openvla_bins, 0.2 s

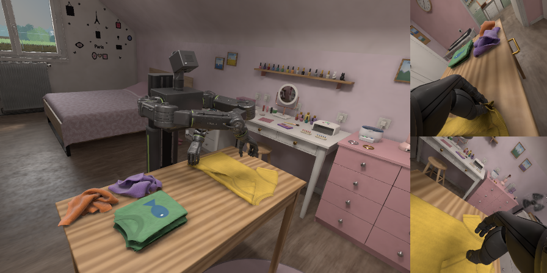R 196 85 1046, -8 92 38, 89 -11 44, 36, tips 13 15 105, 18 63 106, 4 64 105, -11 64 102, -23 66 92. L -74 139 1135, -9 93 35, 29 -31 91, 0, tips 13 -30 105, 21 -40 105, 3 -41 106, -11 -38 102, -23 -40 92. Base. Camera 1387, 8 -92 -37

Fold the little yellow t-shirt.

128 128 128 128 128 128 115 128 128 128 128 128 128 128 128 128 128 128 128 128 128 128 130 120 131 119 139 136 0 128 127 128 128 128 128 128 129 128 128 128 128 128 128 128 128 128 128
